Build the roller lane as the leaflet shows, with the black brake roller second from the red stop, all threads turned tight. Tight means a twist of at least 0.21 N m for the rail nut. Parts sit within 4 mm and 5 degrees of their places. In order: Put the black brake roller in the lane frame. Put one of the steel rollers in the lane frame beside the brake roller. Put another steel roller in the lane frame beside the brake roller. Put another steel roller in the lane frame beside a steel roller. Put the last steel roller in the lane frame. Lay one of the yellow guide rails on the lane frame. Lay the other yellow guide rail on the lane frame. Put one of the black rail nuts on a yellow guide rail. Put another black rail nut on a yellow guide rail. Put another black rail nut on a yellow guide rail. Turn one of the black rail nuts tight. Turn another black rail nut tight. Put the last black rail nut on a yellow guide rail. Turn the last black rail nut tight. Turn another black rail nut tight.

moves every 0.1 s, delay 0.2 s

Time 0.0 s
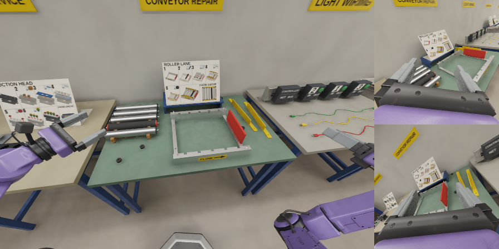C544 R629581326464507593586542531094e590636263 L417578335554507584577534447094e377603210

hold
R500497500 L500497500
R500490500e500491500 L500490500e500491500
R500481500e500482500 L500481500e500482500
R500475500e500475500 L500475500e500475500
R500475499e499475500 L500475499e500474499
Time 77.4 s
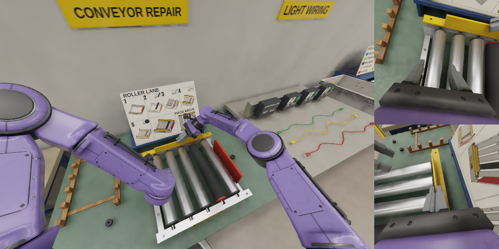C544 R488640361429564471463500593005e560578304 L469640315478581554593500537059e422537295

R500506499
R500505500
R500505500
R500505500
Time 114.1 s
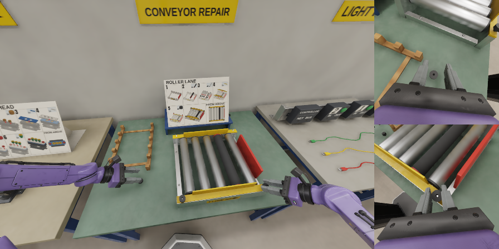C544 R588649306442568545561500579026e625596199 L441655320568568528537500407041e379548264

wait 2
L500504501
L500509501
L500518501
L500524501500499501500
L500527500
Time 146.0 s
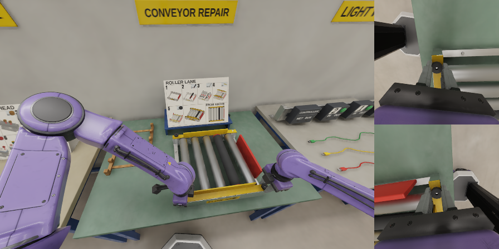C544 R590652304500600500505500400025e635579236 L496652292500600500520500598025e430545302

R498501502500567500500 L499500501500567500500
R499501503500568500500 L499500502500567499500e487520504
R499501503500568500500 L499501502500568500500
R499501503500568500500 L499501502500568500500e488520504
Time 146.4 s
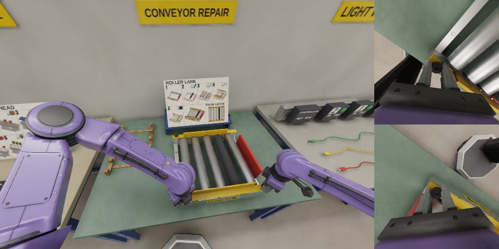C543 R590652304500600500429500429025e635579236 L495652292500600500586500551025e425552304

R499501503500568500500 L499501502500567500500
R499501503500568500500 L500501502500567500500e490519502
R500501504501567500500 L500501502500567500500
R500501504501567500500 L500501502500567500500e492519501
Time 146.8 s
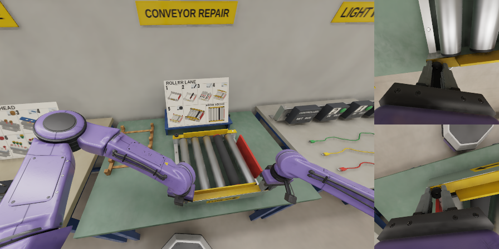C543 R590652304500600499400500506025e635579237 L496652292500600500595500470025e422560306

R500501504501568500500 L500501502500567500500
R501501504501568500500 L500501502500568500500e492519501
R501501503501568500500 L500501502500567500500
R501501503501553500500 L500501501500553500500
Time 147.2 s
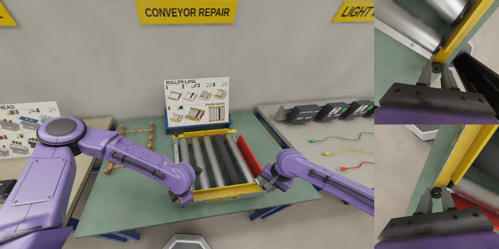C543 R590651304500600499437500578025e635579236 L496652292500600500542500409025e419565306

R501501503501530499500 L500501501500530500500
hold
R501501502500503499500
hold
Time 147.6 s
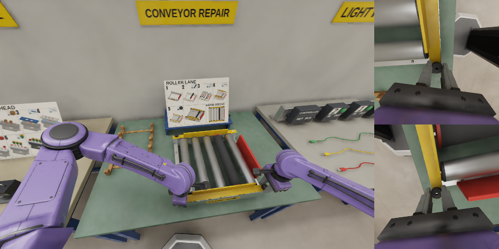C543 R590652304500600500489500599025e635579236 L496652292500600500486500401025e418570306

R501501502500500500500
hold
hold
R500500501500500500500
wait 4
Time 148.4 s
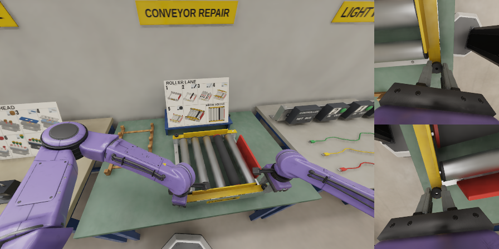C544 R590652304500600500491500600025e635579236 L495652292500600500485500401025e417570306

R500500500500500500500
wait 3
R500500501500500500510 L500501501500500500510
R500500501500500500509 L500501501500500500509
hold
hold
R500500500500493500500 L500499499500494500500
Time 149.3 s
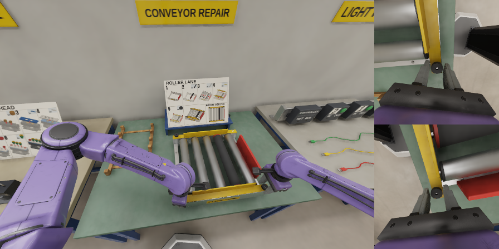C544 R590652304500600500491500600034e635578236 L495653292500600500485500401034e417570306

R501500500501473500500 L500499499500474500500
R501500501501452500500 L500500500499453500500e503489500
R501500501500440500500 L500500501500441500500
R500500501500436499500 L500500500500437500500e506486499
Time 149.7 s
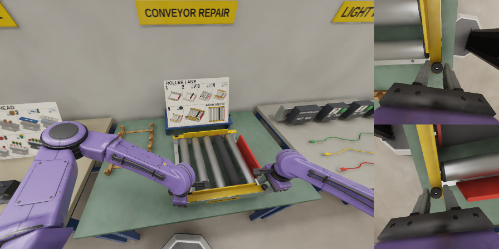C544 R590652304500600500480500598034e635579236 L496652292500600500495500400034e418569306

R500500500500436500500 L500500500500436500500
R500500500500436500500 L500500500500435500500e506486499
R500500500500436500500 L500499500500435500500
R500500500500436500500 L500499500500436500500e506485499
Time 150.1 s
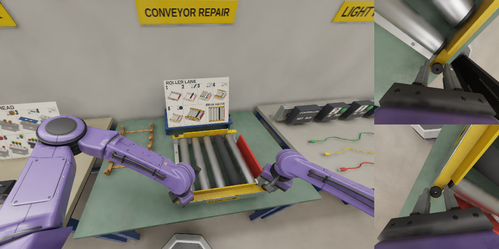C544 R590652304500600500418500557034e635578236 L496652292500600500565500424034e420563305

R500500500500435500500 L500500500500436500500
R500500500500435500500 L500500500500436500500
R500500500500436500500 L500500500500436500500e509483497
R500500499500436500500 L500500500500436500500
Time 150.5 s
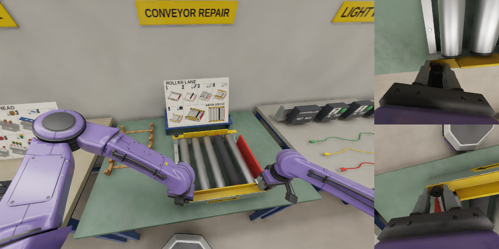C544 R590652304500600500402500481034e635578236 L496653292500600500600500494034e423558305

R500500500500436500500 L500500500499436500500
R500500500500436500500 L499500500499436500500e512480494
R500500500500436500500 L500499500500436500500e512482494
R500500500501436500500 L500500499500436501500
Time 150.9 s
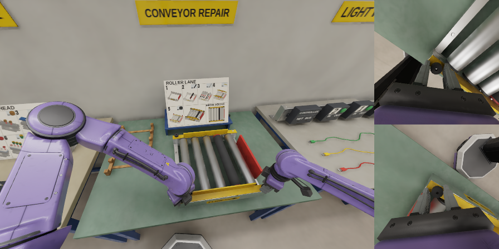C544 R590652304500600500445500416034e635578236 L496653292500600500574500567034e427551304

R500500500501435500500 L500499500500435500500e515481493
R500500500500435500500 L500500500500435500500
R500500499500435500500 L500500500500436500500e516480491
R499500500500436500500 L500500500499436500500
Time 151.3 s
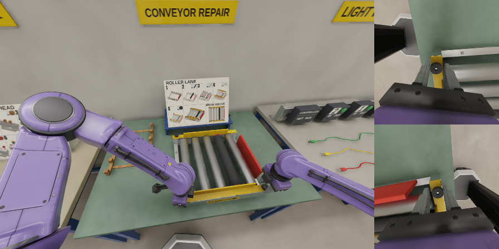C544 R590652304500600500522500402034e635578236 L496652292500600500503500600034e432544301

R500500500500436500500 L500500500499436500500e519480487
R500499500500436500500 L500499500500436500500
R500499500500436500500 L499500500500436500500e523479484
R500499500501436500500 L500499500500436500500
